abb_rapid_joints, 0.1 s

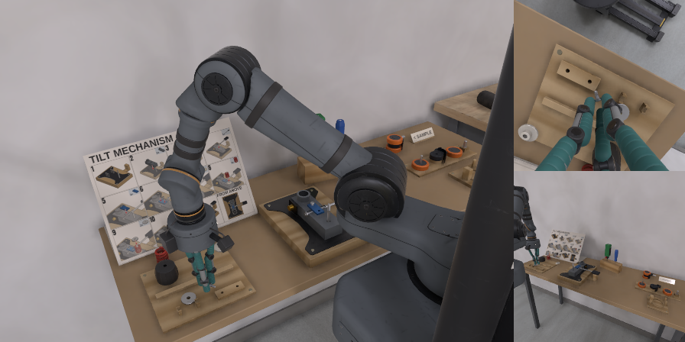R joints -23 -19 48 110 -12 28 -30, 469 286 50, 0 -5 -100, -93 36 -1, 13. Torso joints 826. Base. Camera -222 477 772, 77 -38 -52, -47 -88 -5
MoveAbsJ [-23.1,-18.8,48.4,109.8,-11.8,27.6,-29.8], vmax, fine, tool0;
g_MoveTo 13.1;
Set_torso [826.4];
Set_base [0.0,0.0,0.0];

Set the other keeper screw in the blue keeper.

MoveAbsJ [-26.1,-15.6,47.6,108.4,-26.7,37.5,-6.9], vmax, fine, tool0;
g_MoveTo 7.5;
